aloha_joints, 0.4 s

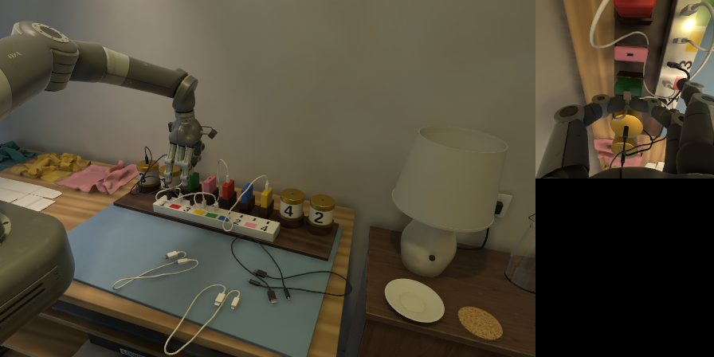R joints -36 82 -59 55 -91 -75 7, 801 169 150, 13 3 -99, -99 -1 -13, 5, tips 0 -11 158, 30 94 176, 0 17 160, -30 94 176. Torso joints 975. Base. Camera -74 -423 627, 84 30 -45, 35 -93 4
[-0.636, 1.425, -1.033, 0.956, -1.595, -1.317, 0.130, 0.04, 0.000, -0.011, 0.158, 0.030, 0.094, 0.176, 0.000, 0.017, 0.160, -0.030, 0.094, 0.176, 0.975, 0.000, 0.000, 0.000]

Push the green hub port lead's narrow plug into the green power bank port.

[-0.630, 1.441, -1.032, 0.937, -1.600, -1.315, 0.147, 0.00, 0.000, 0.010, 0.142, 0.030, 0.095, 0.176, 0.000, -0.016, 0.136, -0.030, 0.094, 0.176, 0.975, 0.000, 0.000, 0.000]
